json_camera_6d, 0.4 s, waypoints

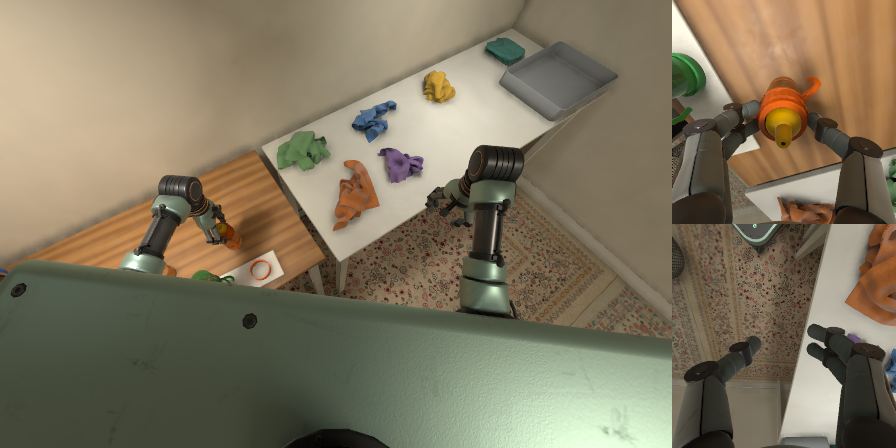R 295 -27 704, -1 36 93, -69 -68 25, 51, tips 0 -35 145, 12 34 146, -12 34 146. L -368 18 832, 1 42 91, -12 -90 42, 49, tips 0 33 145, 12 -33 146, -12 -33 147. Base. Camera 874, 0 -42 -91
{"right": {"position": [0.295, -0.027, 0.704], "rotation": [-0.727, 0.639, -0.253, -0.687, -0.681, 0.253], "gripper": 0.051, "thumb": [0.000, -0.035, 0.145], "index": [0.012, 0.034, 0.146], "middle": [-0.012, 0.034, 0.146]}, "left": {"position": [-0.368, 0.018, 0.832], "rotation": [-0.993, 0.109, -0.040, -0.116, -0.900, 0.421], "gripper": 0.049, "thumb": [0.000, 0.033, 0.145], "index": [0.012, -0.033, 0.146], "middle": [-0.012, -0.033, 0.147]}, "base": [0.000, 0.000, 0.000]}

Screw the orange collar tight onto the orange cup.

{"right": {"position": [0.294, -0.027, 0.704], "rotation": [-0.727, 0.639, -0.253, -0.687, -0.681, 0.253], "gripper": 0.052, "thumb": [0.000, -0.035, 0.145], "index": [0.012, 0.034, 0.146], "middle": [-0.012, 0.034, 0.146]}, "left": {"position": [-0.368, 0.018, 0.832], "rotation": [-0.973, 0.213, -0.091, -0.231, -0.881, 0.412], "gripper": 0.063, "thumb": [0.000, 0.042, 0.145], "index": [0.012, -0.041, 0.146], "middle": [-0.012, -0.041, 0.147]}, "base": [0.000, 0.000, -0.001]}
